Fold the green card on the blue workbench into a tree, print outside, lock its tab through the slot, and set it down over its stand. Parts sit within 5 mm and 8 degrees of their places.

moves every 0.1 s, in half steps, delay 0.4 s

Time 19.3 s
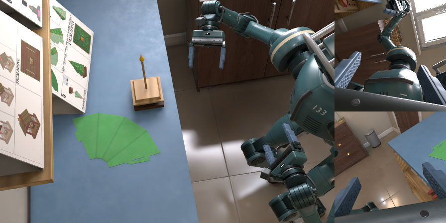C560 R513836484489537408403517519100e557872565 L564816407483516597543413522091e605872338

R477512456497500492500 L462500515548504456496
R473514454500502491500 L455502514548500456500e516552550
R472514451500502491500 L451504514546496455495e518550551
R471516450504502491500 L448508515547494454500e523544544
R469518449509502491500 L446516516545490453494e528538538
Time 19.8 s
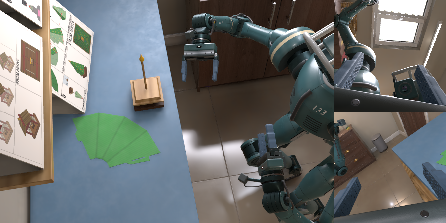C560 R507838472493533406405526516100e551871562 L555815412492476597506403477083e605886349

R465520448511504492500 L439524515542484454500
R461524443515506492500 L436532514540480455493
R455528441522508491500 L433544514535476455500
R449530440526510492500 L430556515531470455494
R447536444529512494500 L435568515522464459500
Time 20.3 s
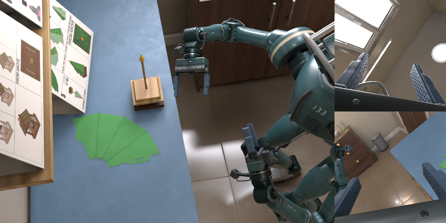C560 R498843457495537407408534518100e538869552 L540817416468442575468431434068e612900363

R443540448531512495500 L443576513514462467492
R437542452533514496500 L446586510501456470500
R432544456534516499500 L449594509491452469494
R432546467533516500500 L456598508477450469500
R433544477530516501500 L464594510471450468495
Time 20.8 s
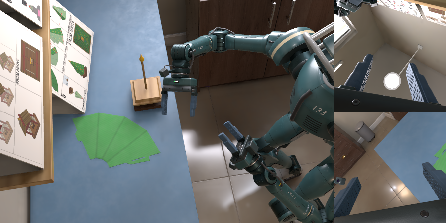C560 R487851443492554416412536531100e527864538 L524829419433443548467465412055e615901362

R436542485528514502500 L473586509464452469500
R440540491525512503500 L479580507461454470497
R442538496521512503500 L485572504460456472500
R444538502518512504500 L489568504458458473500e470512554
R446536505515510505500 L496566503456458472500e471510555
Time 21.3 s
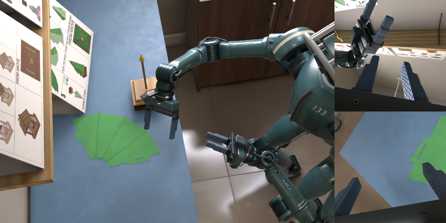C560 R467863433483578439419524553100e517854517 L511856422405472513500458409036e606897361

R447534508513510506500 L499560502455458474500
R447532512510508507500 L504558502455460474500
R447530517510508507500 L508554502455460474500
R450530520508508506500 L513552502455460474500
R452530521504508506500 L515548501454462476500
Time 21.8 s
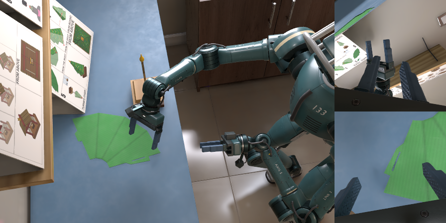C560 R454872432476586454423512563100e516850508 L508874423401495484515428433033e600900372

R455528525504508506500 L517542502456464477500e482498551
R459524525502506505500 L517536502461468479500
R469516518500504504500 L513526500469476485500e498502541
R478510514 L509520500480484490500e512510535
R490504506501502503500 L504510500490492493500e511508523
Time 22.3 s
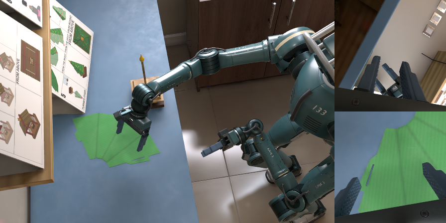C560 R440881437468587463428503569100e516848501 L511888423414504449511404475033e595902389

hold
L500500500500500500500
hold
R499502502
R496516505500504500500
